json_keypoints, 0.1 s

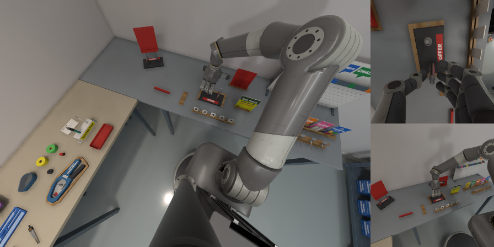R 539 312 117, 0 0 -100, -100 -1 0, 22, tips 0 -24 176, 30 21 178, 0 21 178, -30 21 178. Base. Camera -11 184 816, 31 18 -93, 50 -87 0
{"arm": {"points": [538.9, 312.2, 236.6, 559.9, 312.1, 116.6, 518.0, 311.8, 116.6], "thumb": [0.0, -24.0, 176.4], "index": [30.3, 21.3, 177.9], "middle": [0.0, 21.3, 177.9], "ring": [-30.3, 21.4, 177.7]}, "base": [0.0, 0.0, 0.000]}

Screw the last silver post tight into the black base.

{"arm": {"points": [539.0, 311.9, 236.5, 560.2, 312.3, 116.5, 518.0, 310.9, 116.4], "thumb": [0.0, -24.2, 176.3], "index": [30.3, 21.4, 177.8], "middle": [0.0, 21.4, 177.9], "ring": [-30.3, 21.2, 177.7]}}
